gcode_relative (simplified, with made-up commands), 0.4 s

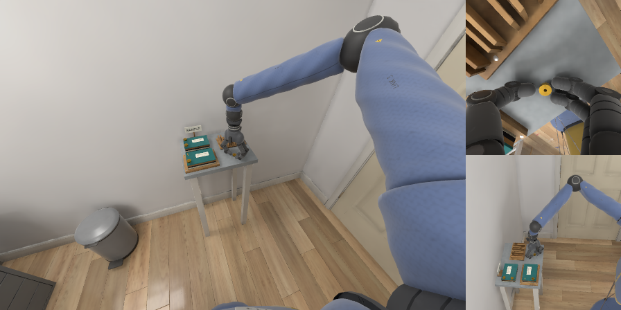R 816 -110 2, 0 0 -100, -58 -81 0, 25, tips 0 -25 158, 15 23 160, -15 23 160. Base. Camera 141 -15 589, 75 -10 -65, -13 -99 0

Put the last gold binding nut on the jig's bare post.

G91 G1 X0.0 Y0.0 Z0.0 A0.0 B0.0 C0.0 S15.4
M100 (thumb) 0.0 4.8 -0.1
M100 (index) 0.0 -5.1 -0.4
M100 (middle) 0.0 -5.3 -0.7
